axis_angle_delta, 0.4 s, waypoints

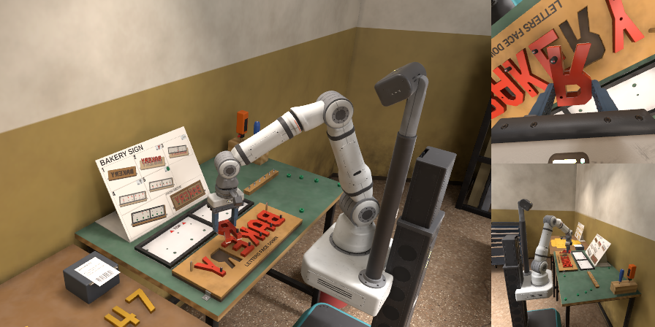R 372 378 922, 0 0 -100, 40 91 0, 57. Base. Camera -340 1349 1762, 49 -74 -45, -82 -58 6

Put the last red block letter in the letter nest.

position: -2.7 4.9 -1.3; rotation: 0.00 0.00 1.00 23.4; gripper: 4.7
base: 0.0 0.0 0.0
